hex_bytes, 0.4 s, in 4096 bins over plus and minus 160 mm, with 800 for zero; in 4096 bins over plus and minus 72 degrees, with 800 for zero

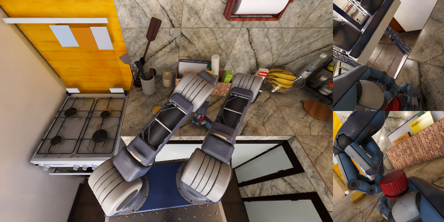R 165 702 433, -98 18 -1, -1 -1 100, 0, tips 14 31 100, 17 43 101, 5 37 99, -10 43 98. L 185 657 432, -1 100 0, 27 0 96, 0, tips 15 -41 99, 22 -42 102, 8 -49 102, -9 -36 46. Camera 742, 0 81 58, 100 0 0

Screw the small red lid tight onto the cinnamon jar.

800800800800800800FFF81380F7F28027E97F68007FB7FF80880F80D8617FE80880D810805FFF7F57F981D7EF83A7EB80182A7FA800800800
